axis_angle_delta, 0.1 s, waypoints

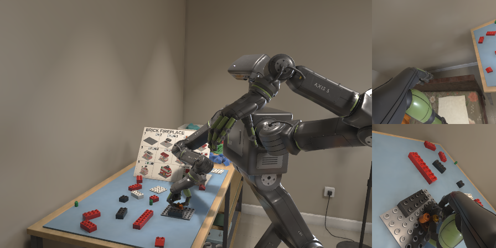R 310 -86 822, 3 -3 -100, 99 -15 3, 6, tips 18 32 106, 18 61 107, 6 45 63, -10 43 56, -22 42 51. L 275 403 1228, 0 0 -100, -100 0 0, 96, tips 15 12 123, 21 -106 124, 4 -106 125, -13 -107 122, -28 -104 102. Base. Camera 567 1095 1410, -23 -96 -18, -97 23 3

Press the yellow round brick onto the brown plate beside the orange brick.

right position: 0.0 0.1 0.3; rotation: 0.16 0.97 0.19 0.2; gripper: 1.0; thumb: 0.0 -0.4 0.0; index: 0.0 0.3 0.0; middle: 0.0 0.0 0.3; ring: 0.0 0.0 0.1; little: 0.1 0.0 0.0
left position: 0.0 0.0 0.0
base: 0.0 0.0 0.0
